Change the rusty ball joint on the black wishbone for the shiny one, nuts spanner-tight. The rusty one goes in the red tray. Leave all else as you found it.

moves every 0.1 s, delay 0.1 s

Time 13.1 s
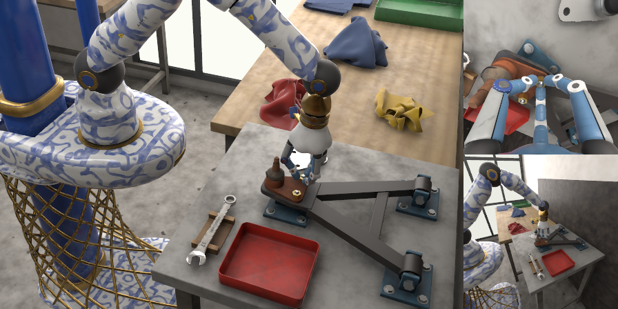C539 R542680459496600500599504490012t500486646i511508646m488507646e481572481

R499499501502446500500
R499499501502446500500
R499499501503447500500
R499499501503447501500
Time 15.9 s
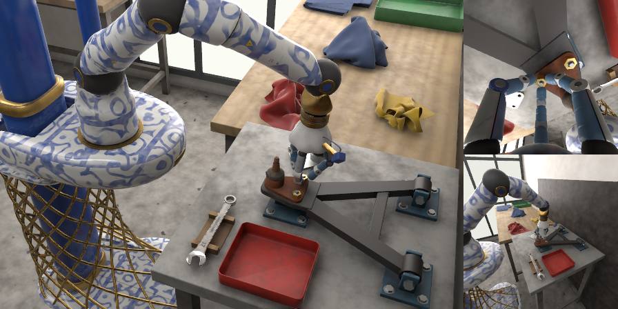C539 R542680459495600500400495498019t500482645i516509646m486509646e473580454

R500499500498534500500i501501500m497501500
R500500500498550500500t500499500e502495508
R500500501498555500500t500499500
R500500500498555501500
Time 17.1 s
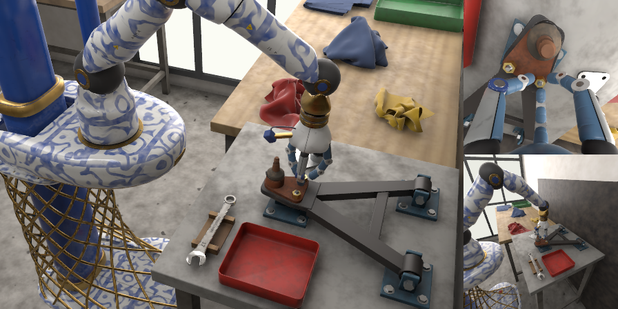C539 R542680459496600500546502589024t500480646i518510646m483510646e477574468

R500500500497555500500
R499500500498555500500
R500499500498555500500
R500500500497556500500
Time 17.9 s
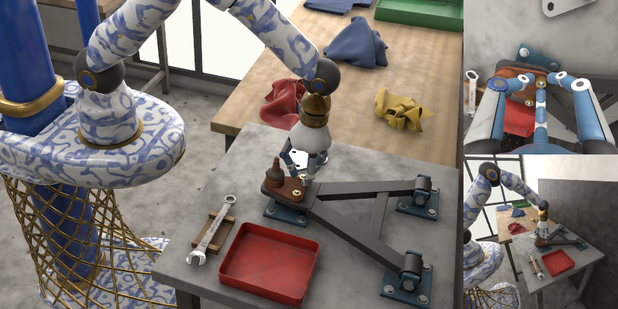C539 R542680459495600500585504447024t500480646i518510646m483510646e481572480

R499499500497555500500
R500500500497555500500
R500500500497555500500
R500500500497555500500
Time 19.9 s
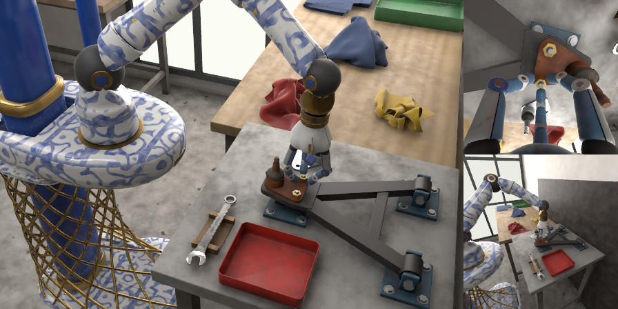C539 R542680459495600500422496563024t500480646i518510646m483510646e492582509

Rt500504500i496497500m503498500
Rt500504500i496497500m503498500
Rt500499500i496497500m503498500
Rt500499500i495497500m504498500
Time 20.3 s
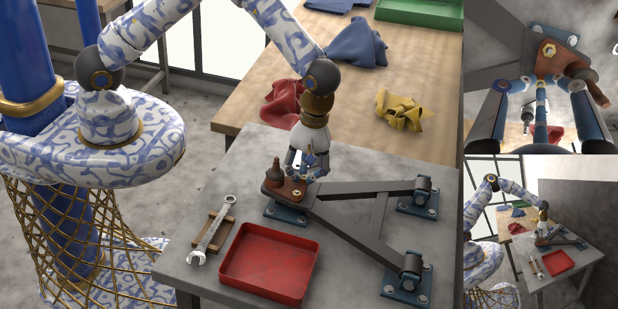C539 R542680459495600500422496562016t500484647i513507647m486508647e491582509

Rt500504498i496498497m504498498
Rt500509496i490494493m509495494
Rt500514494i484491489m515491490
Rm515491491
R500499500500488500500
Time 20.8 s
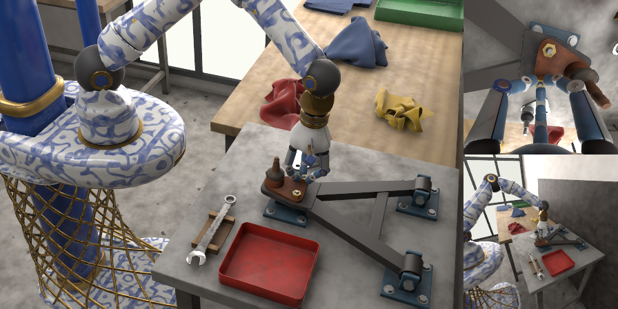C539 R542680459495600500422496562012t500485646i512507646m488507646e491582509

R500499500501466500500
R500499500502450500500
R500499500503445500500
R500499500503444500500
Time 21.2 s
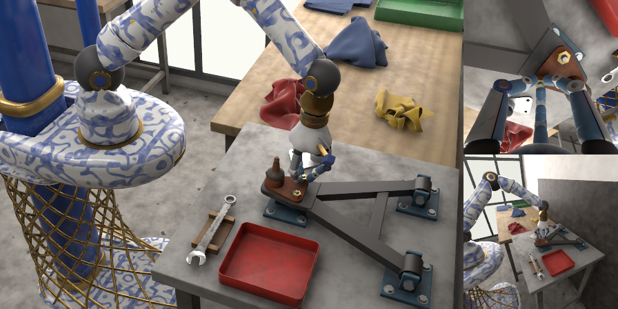C539 R542680459495600500401496515012t500486646i511507646m488507646e490580506

R500499501503444500500
R500499501503444500500
R500499501503444500500
R500499501503444500500
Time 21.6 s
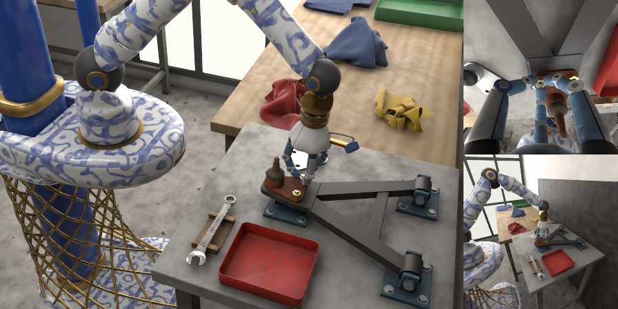C539 R542680459496600500423496437012t500486646i512507646m488508646e487576499

R499499501503444500500
R499499501503444500500i485492491m515491491
R499499501502444500500
R499499500502444500500
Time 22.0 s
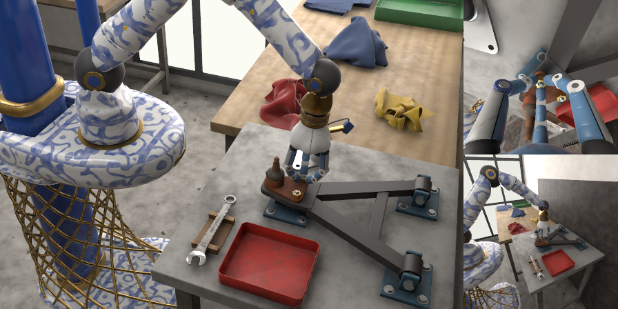C539 R542680459496600500495500400012t500486646i511507646m488508646e485574492

R499499500503445501500
R500499500503445501500
R500499500503444500500
R499499501503444500500
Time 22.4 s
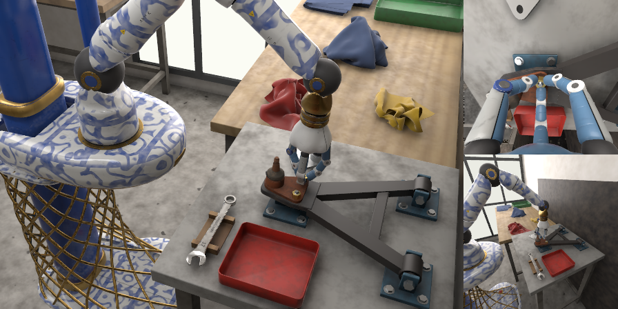C539 R542680459495600499570503428012t500486646i511507646m488508646e483573486

R499499501503444500500
R500499500503444500500
R500499500503444500500
R500499500502444500500
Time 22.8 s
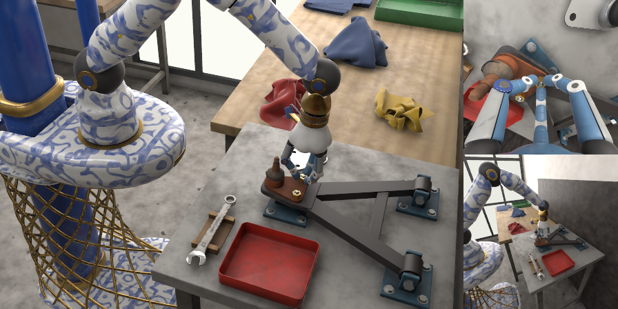C539 R542680459496600500600504503012t500486646i511507646m488508646e481572480

R500499501502444500500t500512494m515493492
R500499501503444500500
R500499500503444500500
R500499500503445500500
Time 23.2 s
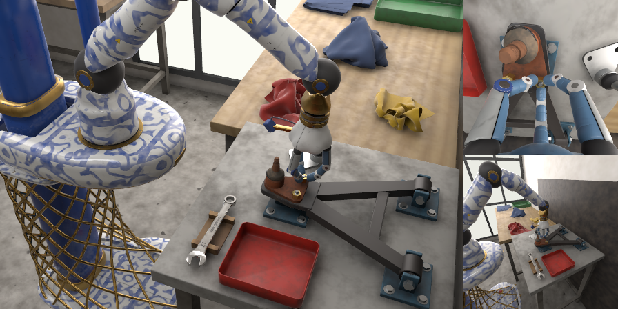C539 R542680459495600500565503576012t500486646i511507646m488508646e479572474

R500499501502445500500e497502490
R500499501502444500500
R500499501503444500500
R500499501503444500500
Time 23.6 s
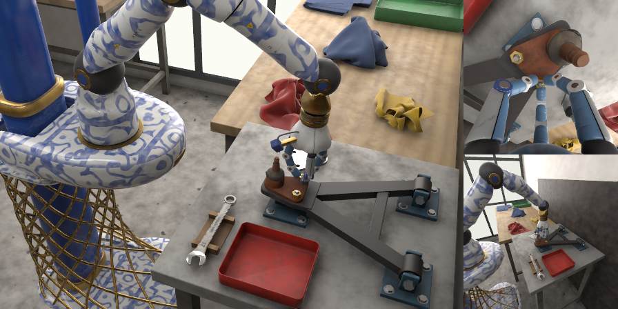C539 R542680459495600499488500599012t500486646i512507646m488508646e477574469

R500499501503444500500
R500499501503444499500
R500498501503444499500t500513493i484494492
R500498501502457500500
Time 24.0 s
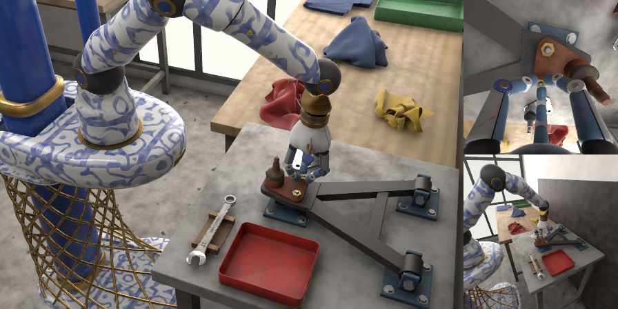C539 R542680459496600500419497558012t500486646i512507646m489508646e475576462

R500499501501479500500
hold
hold
Rt500509496i487494494m510493494
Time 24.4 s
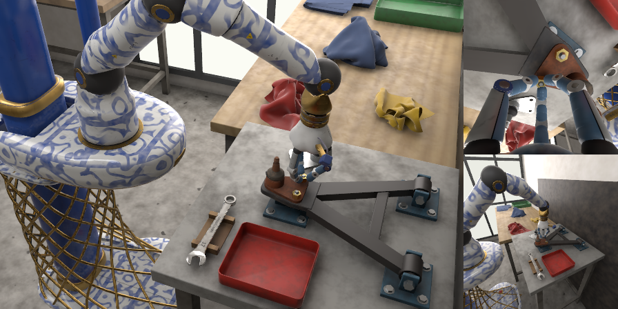C539 R542680459495600500405496532013t500486646i513508647m488509646e475577459

Rt500503499i495498498m504497498
Rt500499500i501500500m499500500
Rt500499500i501501500m499501500
Rt500498500i501501500m498501500
Rt500498499i501501499m498502499
R499500500500500500500t500497499i502502499m497502500
hold
Rt500499500i502502500
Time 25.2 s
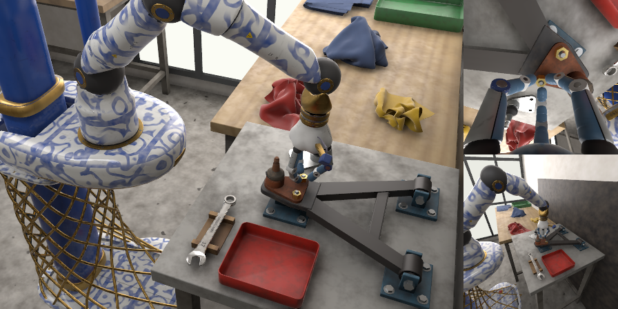C539 R542680459495600500405496532019t500483646i515509647m486511646e474577459

Rt500499501i502501500m498500501
R500499500500504500500t500499501m498499501
R500500500499522500500
R500500500498541500500t500499500m498499500
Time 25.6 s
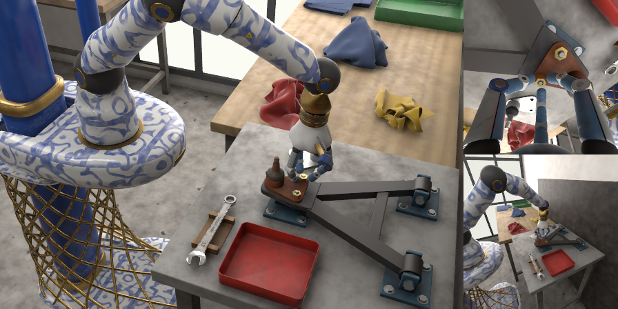C539 R542680459496600500408496538024t500480646i518511646m484511647e474576459

R500500500498551501500
R500500500498553501500
R500500500497553500500
R500499500497553500500
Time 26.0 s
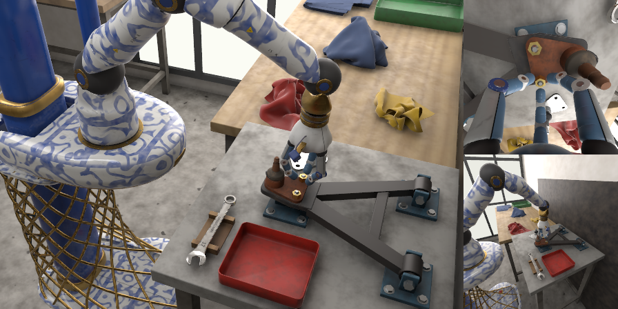C539 R542680459495600500458498591025t500480646i518510646m482510647e476575464

R500499500498553500500
R500500500498553501500
R500500500498553501500
R500500500497552500500
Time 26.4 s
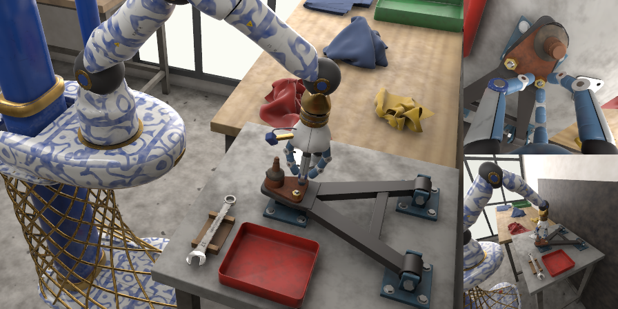C539 R542680459495600500534502594025t500480646i518510646m482510647e478573470

R500500500497552500500
R500500500498553500500
R500500499498553500500
R499500499497553501500
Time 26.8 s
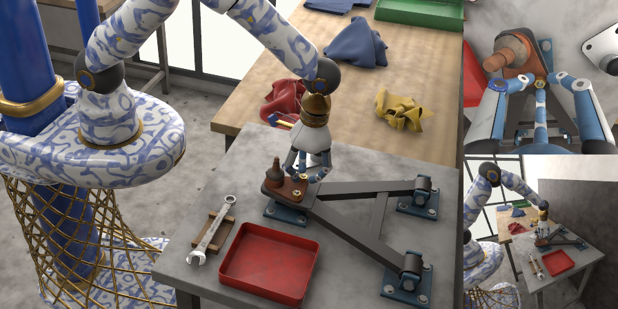C539 R542680459496600500590504542025t500480646i518510646m482510647e479572476

R500499500497553501500
R500500501498553500500
R499500500497553499500
R499500500497553500500
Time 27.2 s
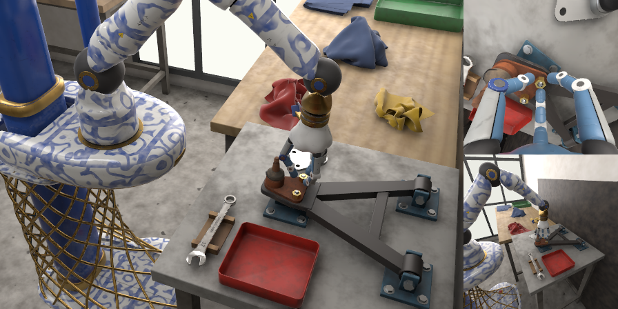C539 R542680459495600500594504466025t500480646i518510646m482510647e481572482

R500499500498552500500
R500500500498552500500
R500500500497553500500
R500500500497553500500
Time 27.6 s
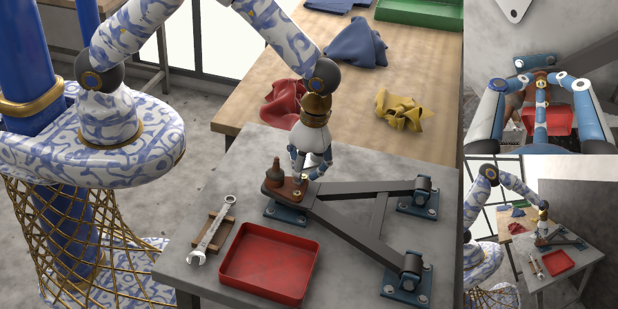C539 R542680459495600500543502410025t500480646i518510646m482510647e483573487

R500500500497553500500
R500500500498553500500
R500500500498553500500
R500500500497553500500
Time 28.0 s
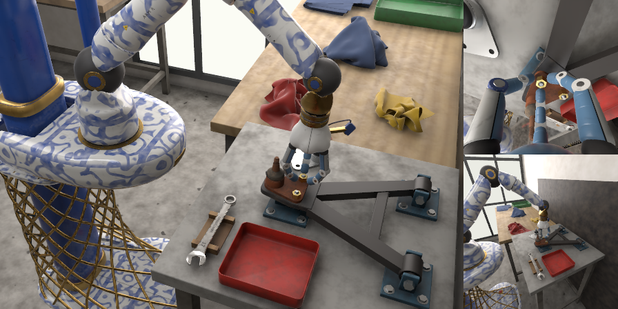C539 R542680459495600500466499406025t500480646i518510646m482510646e485574493

R500500500497553500500
R500499500497552500500
R499500499497552500500
R499500500497553500500
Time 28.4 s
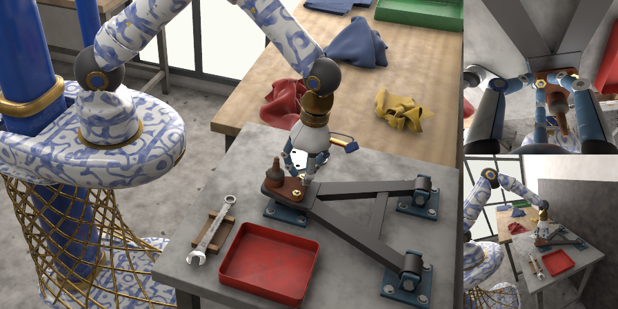C539 R542680459495600500410496457025t500480646i518511646m482510646e487576499

R500500500497553500500
R500500500498549500500
R500500500499531500500
R500500500499512500500
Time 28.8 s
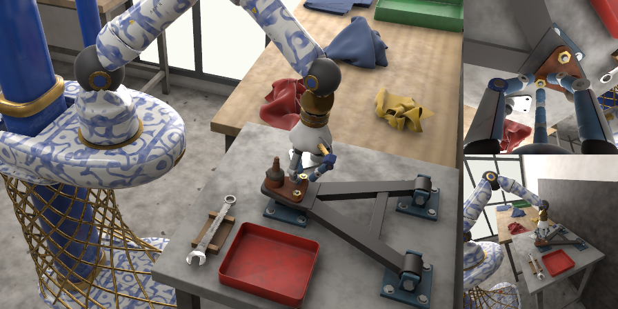C539 R542680459495600500404495528025t500480646i518511646m482510646e490579505

hold
hold
Rt500502500i498499500m502499500
Rt500504500i496498500m504498500
hold
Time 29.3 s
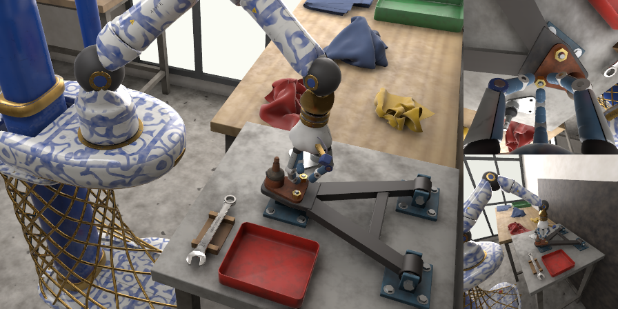C539 R542680459495600500406496533023t500481646i517510646m483510646e490580506

Rt500504500i496498500m504498500
Rt500504500i496497500m504498500
Rt500504500i496497500m504498500
Rt500501500i500499500m501500500
Rt500505497i494496496m507496496
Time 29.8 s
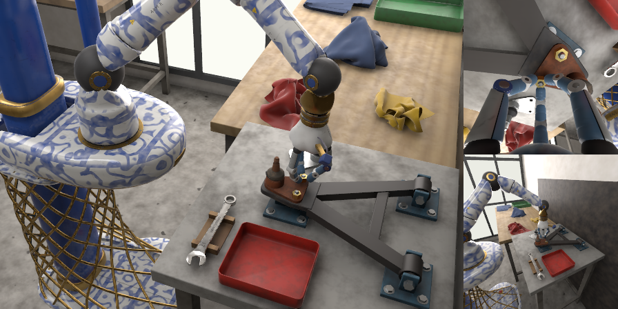C539 R542680459495600500406496533014t500485647i513508647m487507647e490579506

Rt500510494i488493492m513493492
Rt500513493i484491490m516490490
R500499500500496500500
R500499500501477500500m515491491e499498497
R500499500502458500500
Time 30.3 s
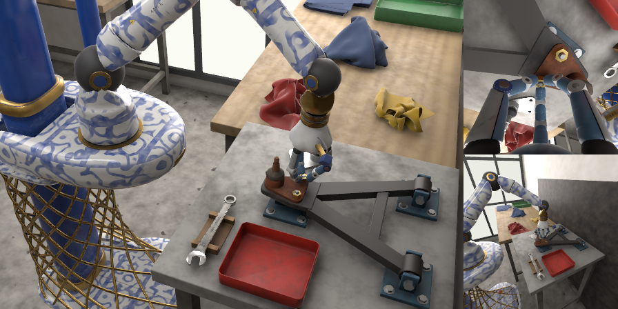C539 R542680459495600500405496531012t500486646i512507646m488506646e490579506

R500499500503448500500
R500499500503446500500
R500499500503446500500
R500499500502446500500
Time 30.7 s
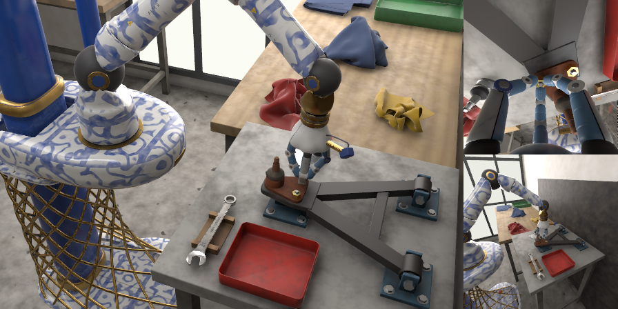C539 R542680459495600500407496462012t500486646i512507646m488506646e488577501

R500499501503445500500
R500499501503446500500
R500499500503446500500
R499499500503446500500
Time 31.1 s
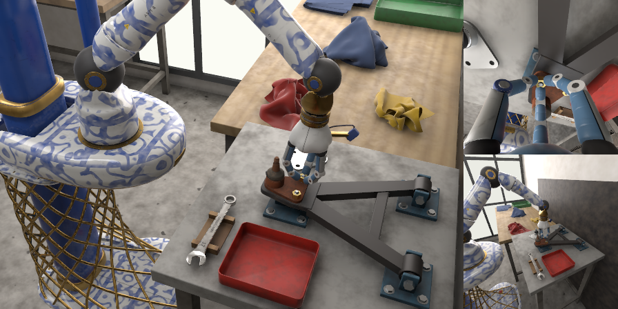C539 R542680459495600500463498407012t500486646i511508646m488507646e486574494

R500499501503446500500
R500499501503446500500i487490491m516492490
R500499501503446500500
R500499501503446500500
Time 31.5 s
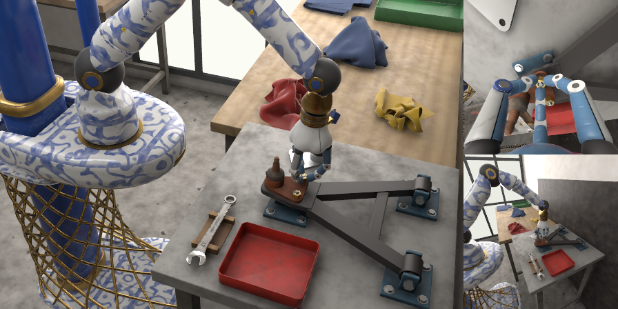C539 R542680459495600500541501409012t500486646i511508645m488507646e483573488

R499499501503446500500
R499499501503446500500
R500499501503446500500
R500499501502446500500
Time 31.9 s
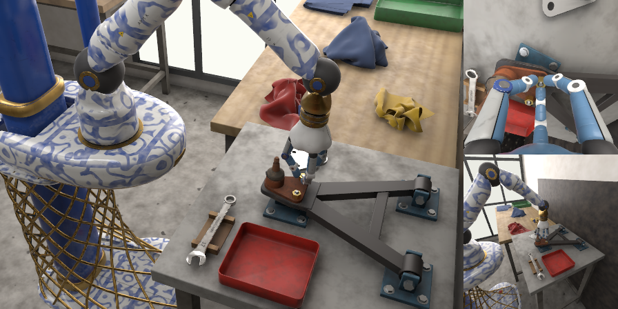C539 R542680459496600500594504466012t500486646i511507645m488507646e481572482

R500499501502446500500
R499499501503446501500
R499499501503446501500
R499499501503447500500
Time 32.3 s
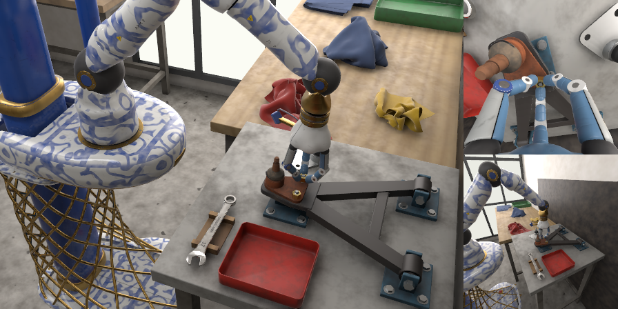C539 R542680459495600499590504544012t500486646i512507645m488506646e480572476

R499498501503446500500i487491493
R500499501503446500500
R500499501503446500500
R499498501502446500500
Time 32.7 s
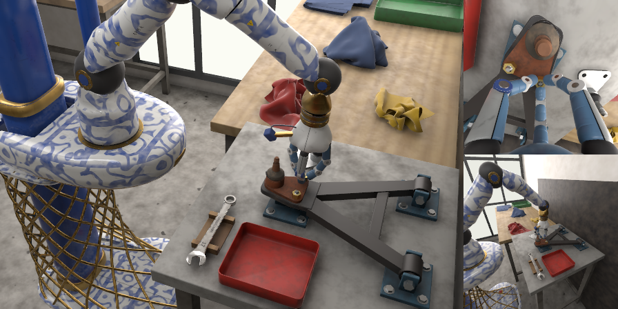C539 R542680459495600500531502595012t500485646i512506646m488506646e478573470

R499499501502446500500
R499499501503446500500m514492492
R500499500503446500500
R500499500503446499500e496503488
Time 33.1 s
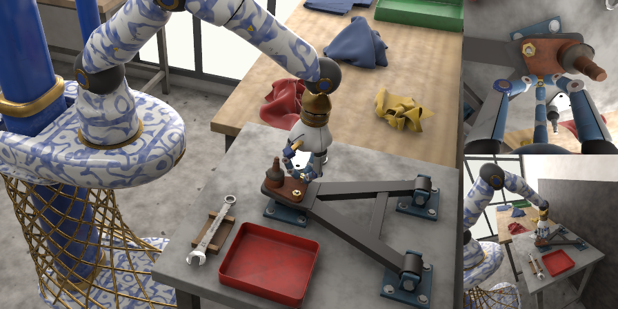C539 R542680459495600499453498588012t500485646i512506646m489506645e476575464

R500499501503446499500i485492491
R499499501503450500500
R500500500502468500500
hold
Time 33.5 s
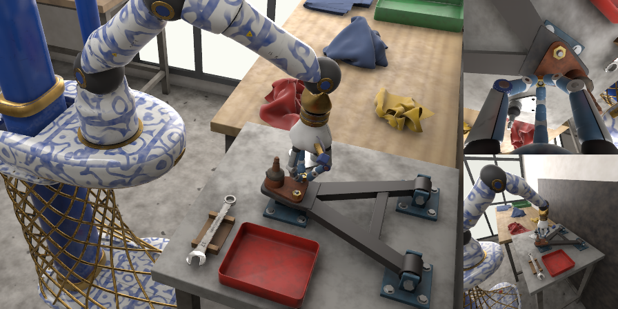C539 R542679459495600500405495530012t500485646i513506646m489507646e475576459

hold
hold
R503485501499510500500
R509473503499522500500m513491492
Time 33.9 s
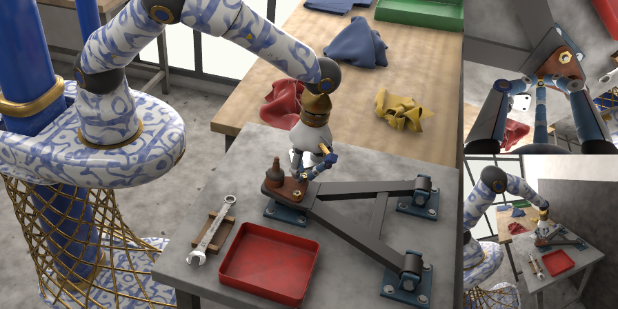C539 R542679459495600500402495520012t500486646i512506646m489507646e474577458

R518477509499535499500
R525489514498544500500
R530498519498549500500
R531502521498550499500
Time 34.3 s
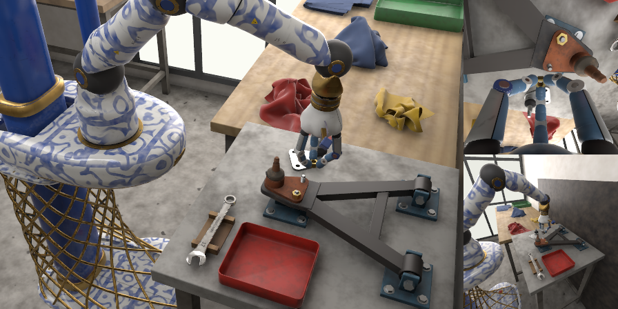C539 R549671463496600500422497562011t500486646i512506646m489506646e477576464

R531503522499550498500
R531503522499549498500
R531503522499549499500
R530505521499550499500
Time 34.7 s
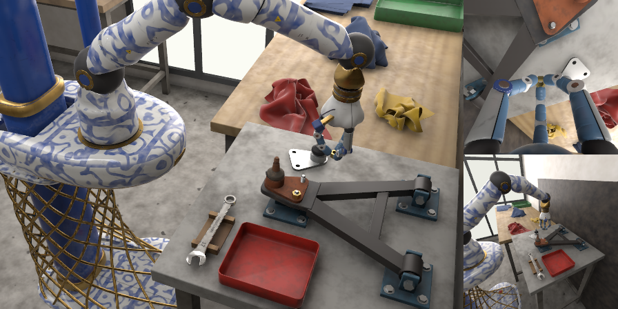C539 R562672472498600500484499599011t500486646i512506646m489506646e488581473

R524512517499550499500
R516520511499550499500
R508528505500550499500
R502534502500549499500
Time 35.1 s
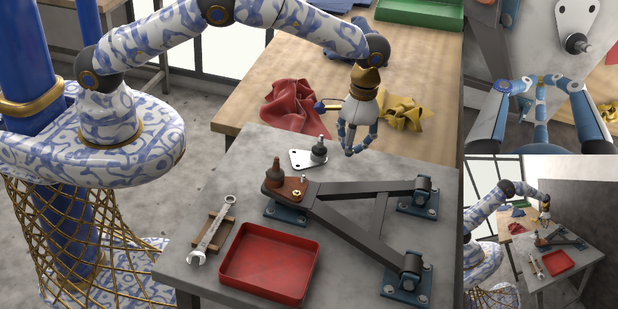C539 R573677479499600500554501584011t500486646i512507646m489506646e496589482

R500534500500542500500
R500530500500532500500
R499522499500518500500i484493491m513490492
R499514500
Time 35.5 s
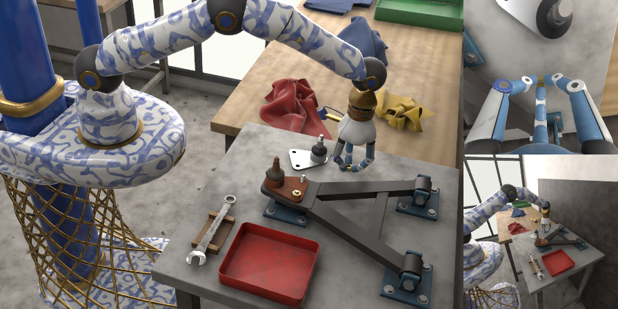C539 R573691480499600500593501537011t500486646i512507646m489506646e500595485

R500507500
R500502500
hold
Ri486491491
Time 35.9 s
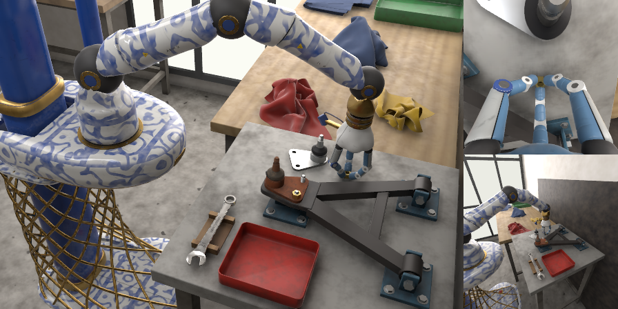C539 R573695480499600500595500532011t500486646i511507646m488506646e501597485

Rt500509496i489493494m511494494
Rt500503498i496498498m504498498
Rt500499500i500501500m499500500
Rt500499500i501501500m499500500
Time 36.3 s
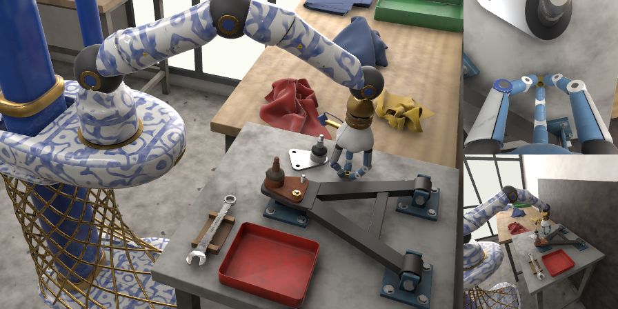C539 R573695480499600500595500532013t500485646i512507646m487506646e501596485

R500500500500501500500t500498500i501501500m498501500
Rt500498500i502501500
Rt500497500i503502500m497502500
Rm498501500
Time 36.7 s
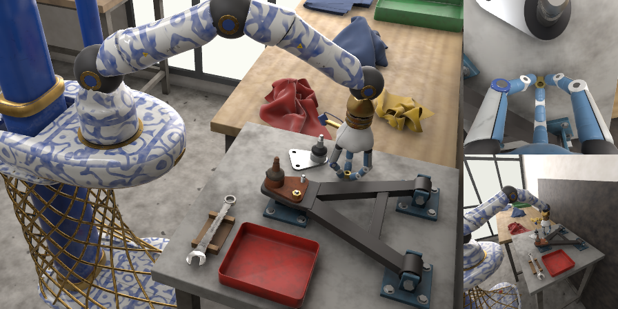C539 R573695480499600500595500532017t500482646i514509646m485507646e501596485

Ri503501500m498502500
Rt500499500
R500498500500503500500i502500500m499502500
R500488500500518500500t500499500
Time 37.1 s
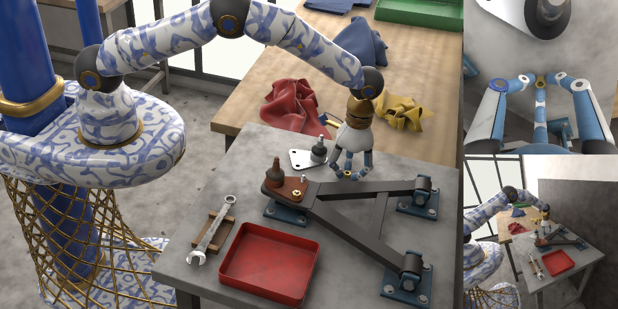C539 R573695480499600500595500531023t500480646i517510646m483509646e501596485

R500477500500535500500
R500472500500544501500
R500471500500546501500
R500472499500546501500
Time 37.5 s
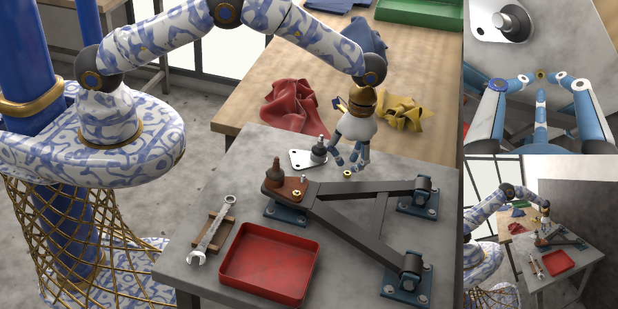C539 R573686479499600501598501481024t500480646i518510646m483510646e499593488

R498473498500547501500
R496477496500547501500
R493481493500546501500
R490485491500546502500
